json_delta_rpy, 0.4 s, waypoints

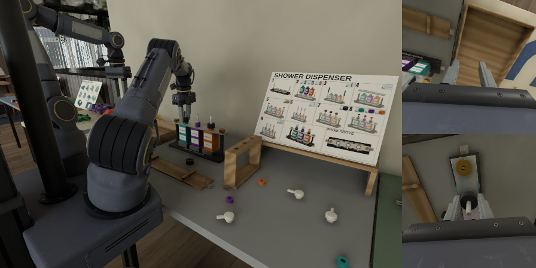R 574 101 153, 0 1 -100, 100 -6 0, 33. L 373 298 280, 0 0 -100, -19 98 0, 38. Base. Camera -163 -608 444, 72 60 -35, 63 -77 -2

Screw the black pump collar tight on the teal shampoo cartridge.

{"right": {"position": {"x": 0.1, "y": -0.7, "z": 1.1}, "rotation": {"roll": -0.1, "pitch": 0.0, "yaw": -0.6}, "grip": 0.42}, "left": {"position": {"x": -0.2, "y": -0.2, "z": 0.2}}, "base": {"forward": -0.1, "left": -0.1, "turn_left": 0.0}}
